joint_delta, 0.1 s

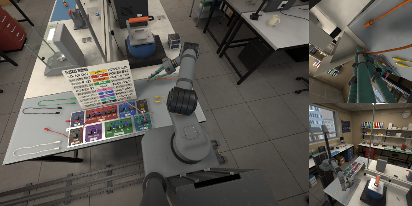R joints -3 27 82 63 22 95 -87, 614 81 953, -6 86 -51, 3 -51 -86, 16. Torso joints 891. Base. Camera 3 157 1706, 46 -8 -89, -17 -98 0

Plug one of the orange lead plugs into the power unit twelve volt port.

R435534350624471460542494 B500500500
